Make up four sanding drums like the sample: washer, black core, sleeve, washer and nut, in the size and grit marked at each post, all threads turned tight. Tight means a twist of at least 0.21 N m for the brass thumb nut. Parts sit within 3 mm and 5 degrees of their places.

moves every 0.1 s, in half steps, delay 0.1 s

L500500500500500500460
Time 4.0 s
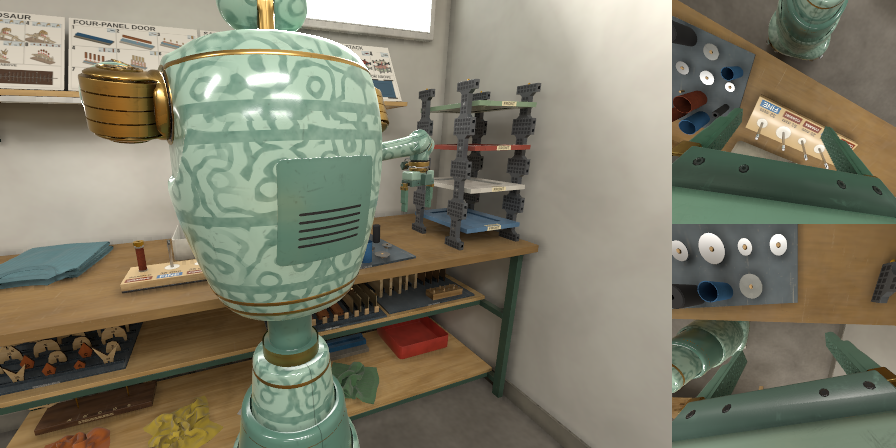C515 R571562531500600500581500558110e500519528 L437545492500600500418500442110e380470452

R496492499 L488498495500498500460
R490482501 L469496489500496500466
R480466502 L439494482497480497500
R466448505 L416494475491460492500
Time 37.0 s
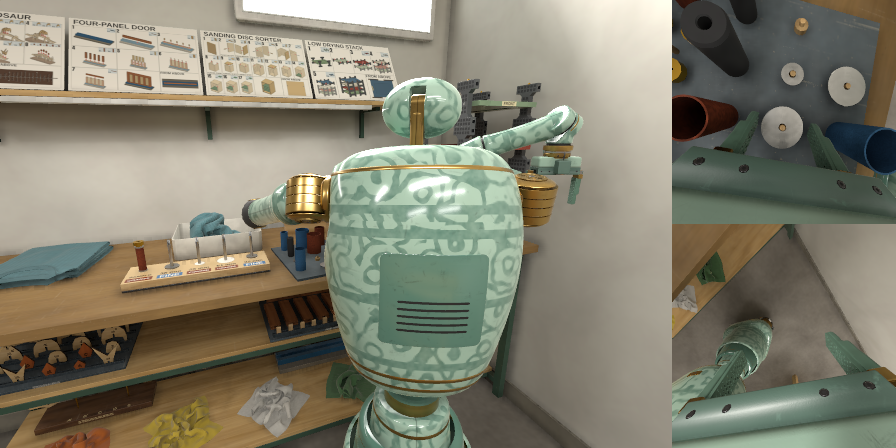C515 R654548485500600501600500492110e591521506 L521607551538591517540500409068e440558498

hold
hold
L500498500
L500482500
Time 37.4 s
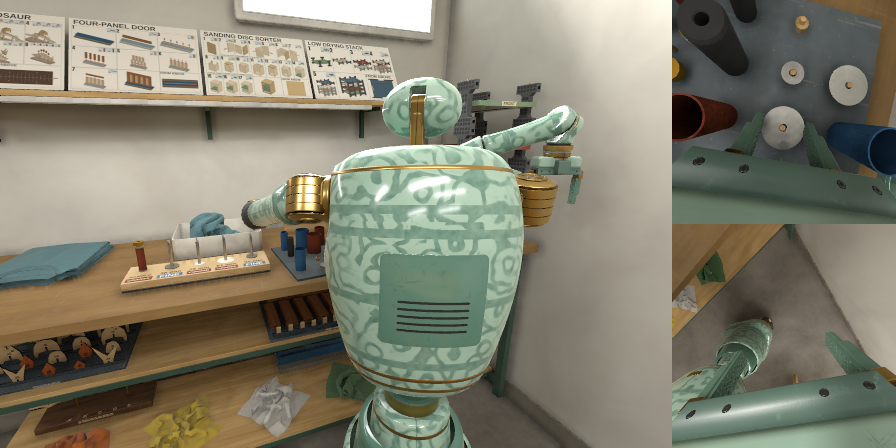C515 R654549485500600501600500492110e591521506 L521608551539591518540501409054e440559498

L500458500
L499420498
L497394497500498500500
L481392494499490498500
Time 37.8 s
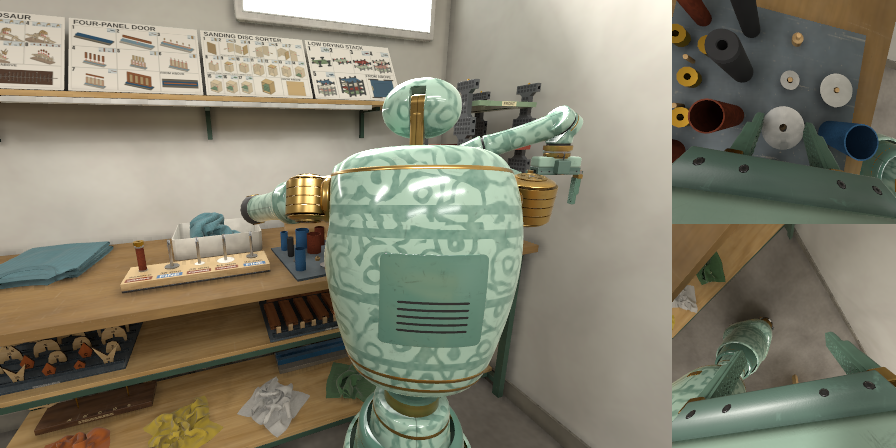C515 R654549485500600501600500492110e591521506 L520593551539590518541501409054e439552500

L456408487497480499500
L421434477498460501500
L396456471500442500500
L384470466500434500500
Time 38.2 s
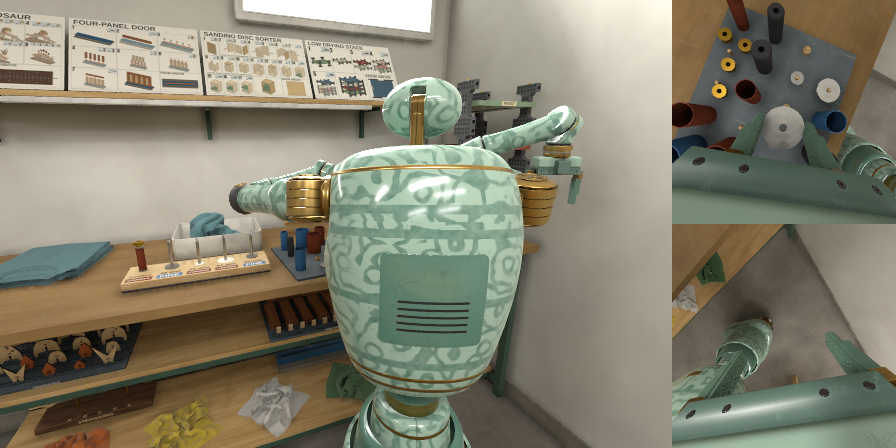C515 R654549485500600501600500492110e591521506 L506579547533590528564500423054e429545491

L379478466500432500500
L379484466498432501500
L377490464498432501500
L376496462498432501500
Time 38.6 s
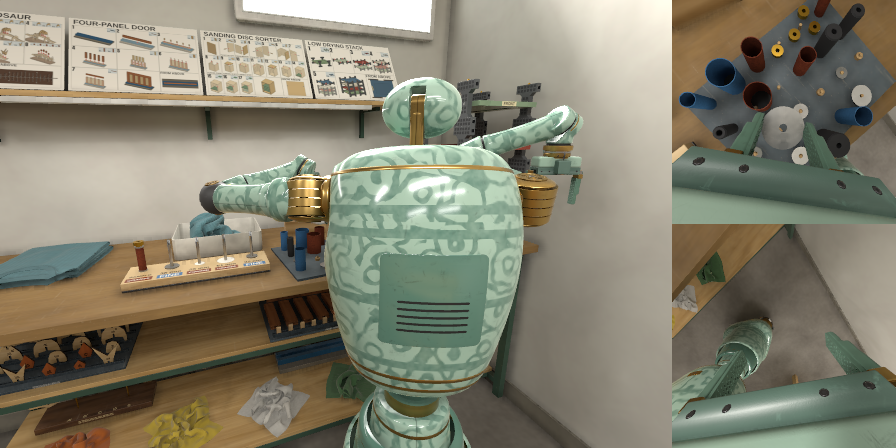C515 R654549485500600501600500492110e591521506 L481575539517590539592500461054e416541473

L374498461501430502500
L376498461501430502500
L376500461500432500500
L375498459498432501500
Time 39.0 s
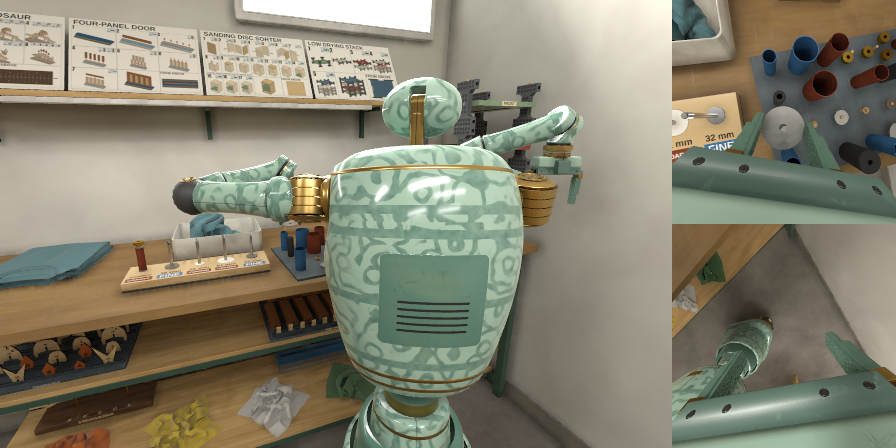C515 R654549485500600501600500492110e591521506 L456575531496590543600499510054e409535454

L374498457498430501500
L374498457501430502500
L374500457501432502500
L381500459499444503500e500484441
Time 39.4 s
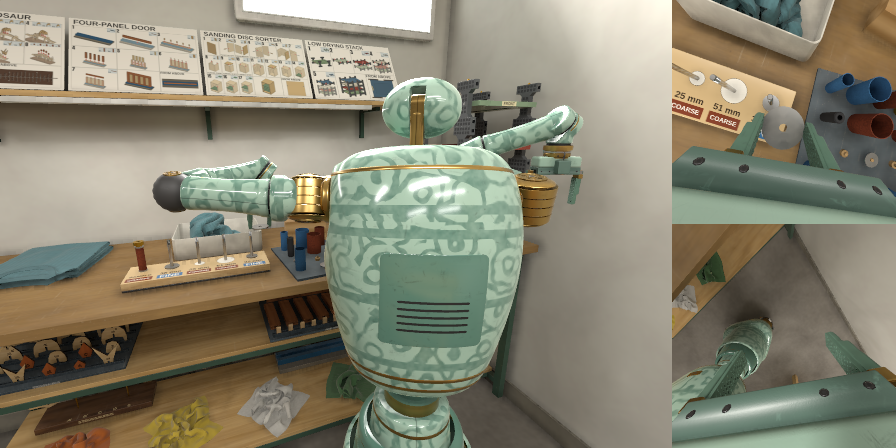C515 R654548485500600501600500492110e591521506 L430575522477591536583500555054e408530439

L393498461498460501500e502492449
L419498472500478500500
L448498481
L474500490
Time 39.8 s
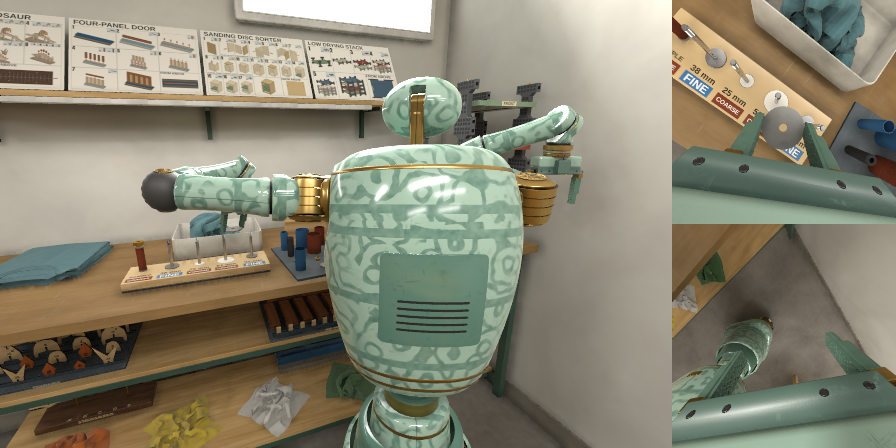C515 R654548485500600501600500492110e591521506 L413575516471591530572500570054e409528429

L488498495
L495498497
hold
hold
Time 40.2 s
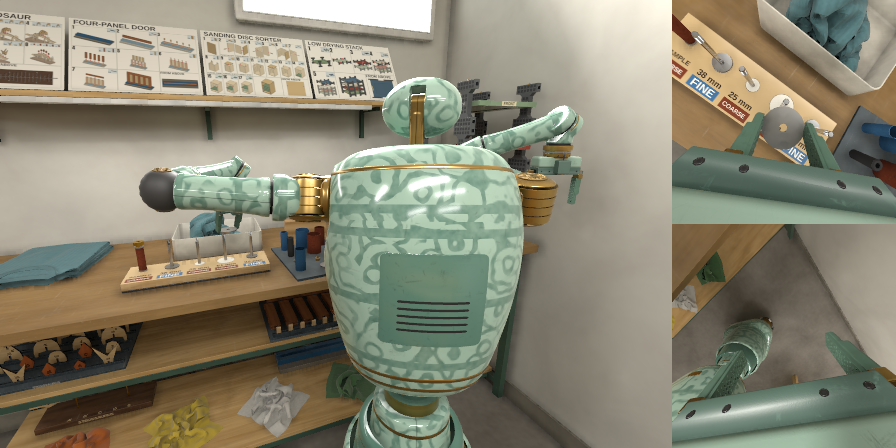C515 R654548485500600501600500492110e591521506 L411575516470591530572500570054e409528428

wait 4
L494500506
L485502513
L478504522
L473506528
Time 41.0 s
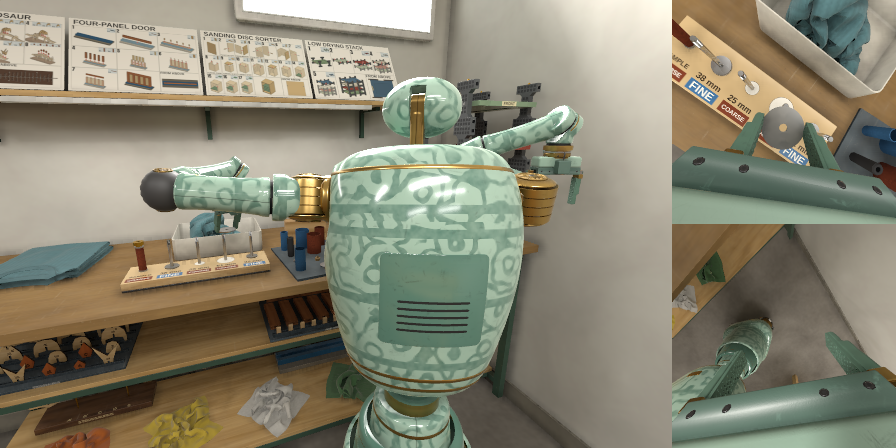C515 R654548485500600501600500492110e591521506 L409576518471591530572500570054e409529430

L475510527
L481512519
L490512509
L496512501
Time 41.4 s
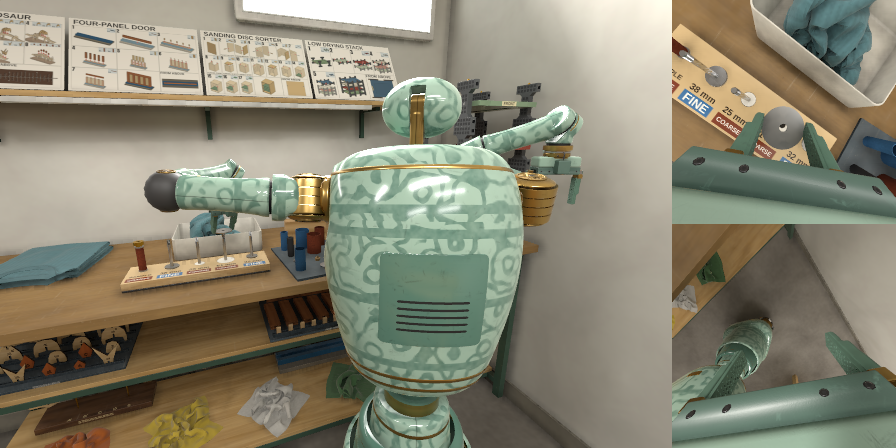C515 R654548485500600501600500492110e591521506 L404579523471591530572500570054e408530434

L499514498
L499514498
L502510499
L502502499
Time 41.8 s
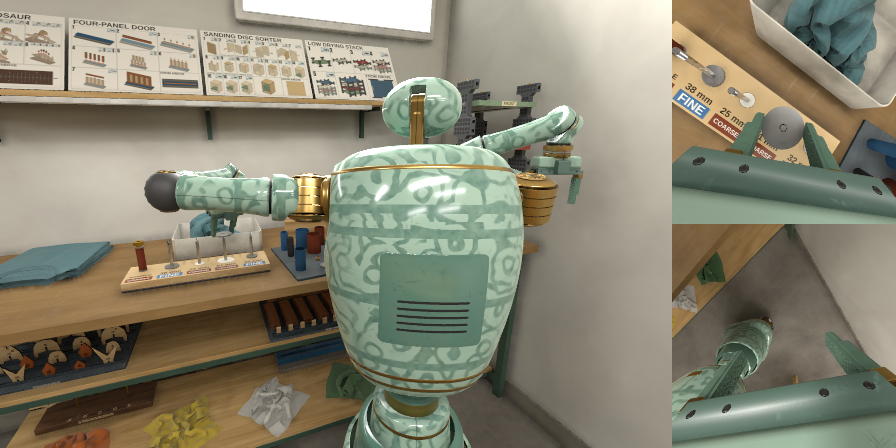C515 R654548485500600501600500492110e591521506 L404582523471591530572500570054e408530434

hold
L499498498
L499502498
L499514498
L500528500
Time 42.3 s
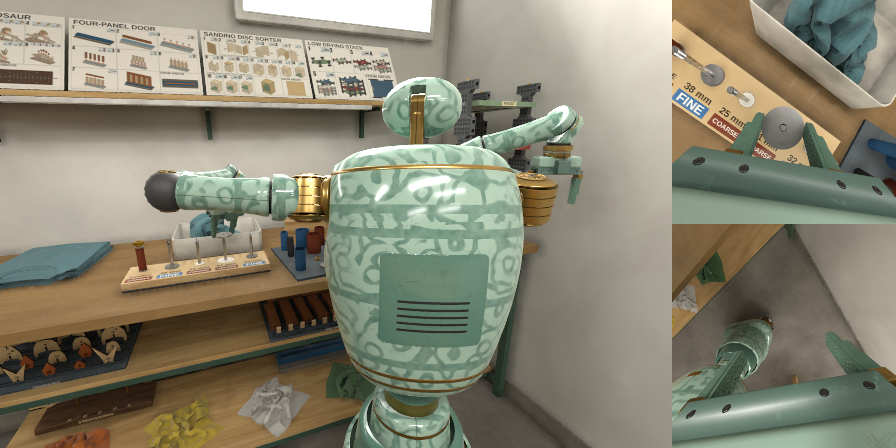C515 R654548485500600501600500492110e591521506 L404582523471591530572500570054e408530434

L500544500
L500556500
L499562498
L502562499
